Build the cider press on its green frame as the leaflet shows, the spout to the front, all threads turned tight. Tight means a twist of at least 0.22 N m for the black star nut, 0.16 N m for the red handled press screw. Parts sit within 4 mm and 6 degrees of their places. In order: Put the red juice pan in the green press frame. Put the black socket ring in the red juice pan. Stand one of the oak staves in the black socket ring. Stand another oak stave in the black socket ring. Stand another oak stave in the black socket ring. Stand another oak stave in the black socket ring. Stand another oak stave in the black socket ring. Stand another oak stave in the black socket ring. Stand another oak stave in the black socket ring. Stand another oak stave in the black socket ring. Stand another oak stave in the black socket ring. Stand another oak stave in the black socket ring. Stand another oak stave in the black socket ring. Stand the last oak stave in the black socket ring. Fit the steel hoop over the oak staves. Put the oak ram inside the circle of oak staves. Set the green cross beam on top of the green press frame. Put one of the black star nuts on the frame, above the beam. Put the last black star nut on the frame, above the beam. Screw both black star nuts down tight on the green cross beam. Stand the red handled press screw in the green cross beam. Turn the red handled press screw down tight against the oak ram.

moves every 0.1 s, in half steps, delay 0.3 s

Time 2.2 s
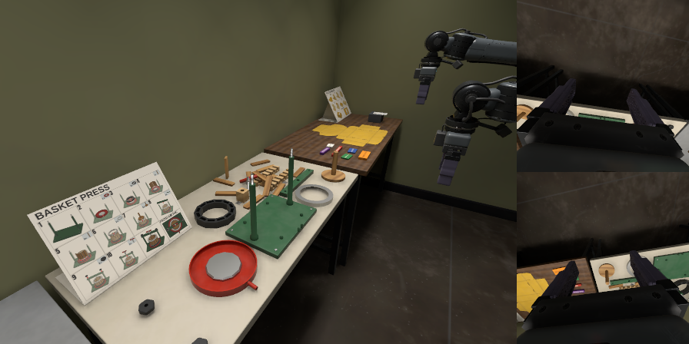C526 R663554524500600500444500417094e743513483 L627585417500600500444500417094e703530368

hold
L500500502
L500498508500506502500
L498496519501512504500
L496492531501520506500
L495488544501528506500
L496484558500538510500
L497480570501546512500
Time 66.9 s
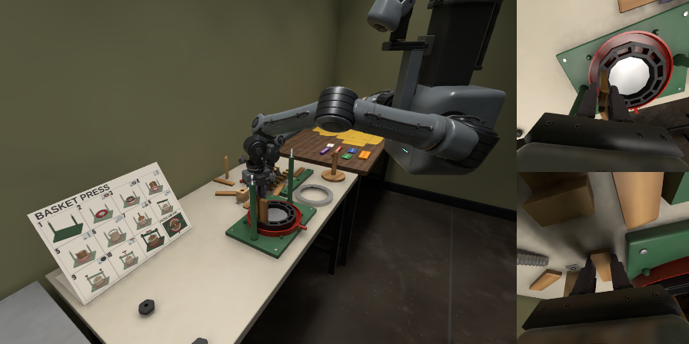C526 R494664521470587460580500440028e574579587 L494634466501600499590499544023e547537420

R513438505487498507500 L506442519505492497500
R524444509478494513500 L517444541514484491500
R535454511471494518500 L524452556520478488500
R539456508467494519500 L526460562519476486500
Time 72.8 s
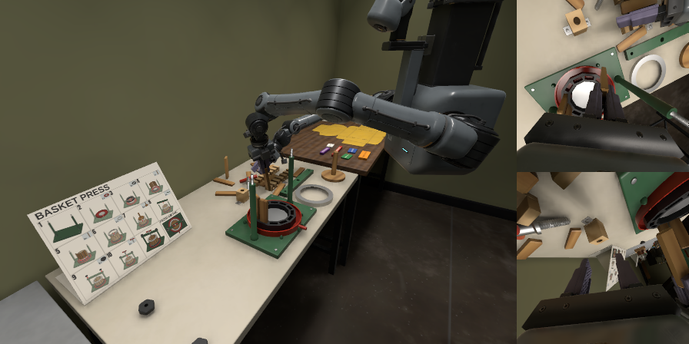C526 R492635534439556444557482420045e598578606 L503615495514596524590478538010e550533427

R445518501515528483500e431486443 L476508456486532511500
R445516501515528483500e431486435 L478510456486532511500e502500508
R445516501515528485500e433490426 L482520465488526509500e495516505
R445516500515528485500 L486530474491516506500e492522502
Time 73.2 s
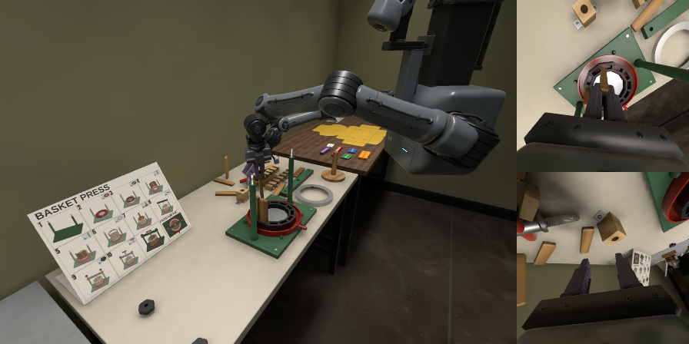C526 R478639534441572465535483408045e583578596 L497617484506599510599493513010e551529428

R445516500516530486500 L493524487495508503500e494516501
R449518501516528486500
R463528500512522491500
R478540501507514494500
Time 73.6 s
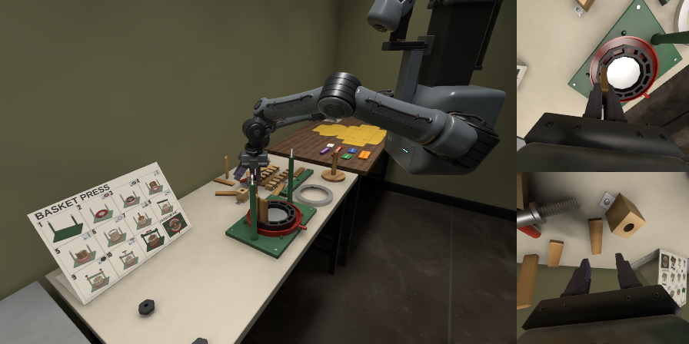C526 R466643534445582485513491401045e568575581 L493622476501600501600499494010e551531429

R492532502503506497500
L502500502
hold
hold
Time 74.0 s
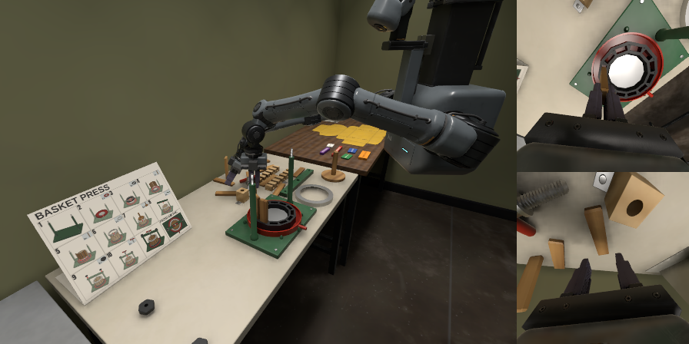C526 R457649534450587501496499400045e559575563 L492623475500600500600500493010e550532430

R500518500 L500512500
R500536500 L500526500498500498500
R500544500 L500532500e491536508
R498542498500500502500 L500532502e492530502
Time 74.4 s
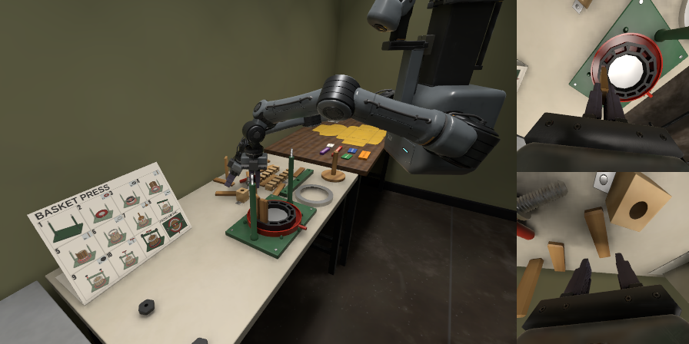C526 R457650534450587502495500400045e559575561 L492623476500600500600500493010e550532430

R498542500 L498534500e494524501
R500536500 L500532500
R500522500 L500520500
hold
